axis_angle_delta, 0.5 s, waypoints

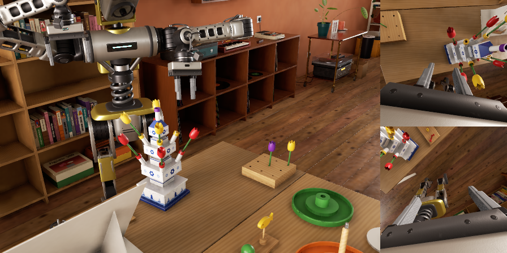R 240 -200 1237, 0 0 -100, 0 -100 0, 110. L 371 170 1093, 33 -10 -94, 6 -99 12, 44. Base. Camera 1525 -210 1505, -87 29 -40, 33 94 -3

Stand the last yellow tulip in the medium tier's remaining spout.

right position: 0.0 0.0 0.0
left position: 4.0 11.4 -5.1; rotation: 0.45 0.44 0.78 2.8
base: 0.0 0.0 0.0
